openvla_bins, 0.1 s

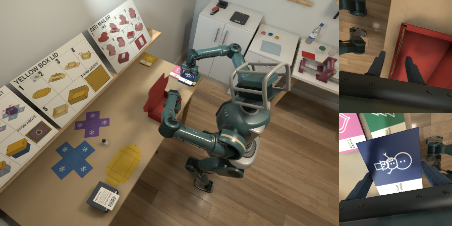R 142 -274 1420, -6 54 84, 87 44 -22, 106. L 12 6 1304, -6 55 83, -87 -43 23, 45. Base. Camera 1957, 6 -55 -83

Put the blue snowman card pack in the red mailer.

128 128 128 128 128 128 237 129 123 121 128 128 128 104 128 128 128
